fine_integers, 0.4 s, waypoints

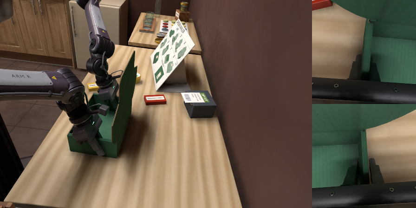R 485 -121 34, 45 -9 -89, 2 -99 11, 21. L 479 125 21, 40 1 -92, 2 -100 0, 9. Base. Camera 663 -585 608, -3 80 -60, 99 11 11
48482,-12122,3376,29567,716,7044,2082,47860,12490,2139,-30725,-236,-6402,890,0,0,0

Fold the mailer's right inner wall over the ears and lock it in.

48507,-12618,1292,29066,917,6976,2038,47819,12577,1280,-30610,-322,-6767,2,-3,-9,-11
